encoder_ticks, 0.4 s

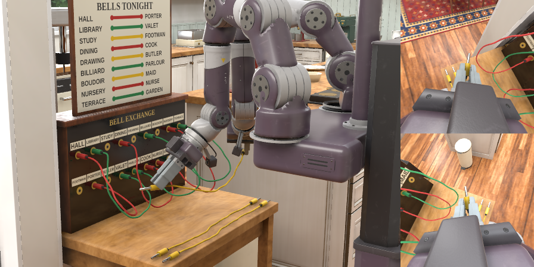R joints -25 32 36 114 82 -45 5, 384 -212 178, 36 -61 -71, -87 -50 -1, 12. L joints -26 23 48 107 86 -45 -2, 380 211 182, 36 61 -71, 86 -52 -1, 13. Torso joints 825. Base. Camera -532 1380 646, 55 -81 -22, -83 -56 1
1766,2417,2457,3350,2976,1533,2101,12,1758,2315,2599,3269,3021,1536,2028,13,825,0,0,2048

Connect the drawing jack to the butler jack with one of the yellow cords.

1741,2309,2406,3417,2902,1548,1983,0,1773,2183,2603,3348,2839,1554,1991,0,825,0,0,2048
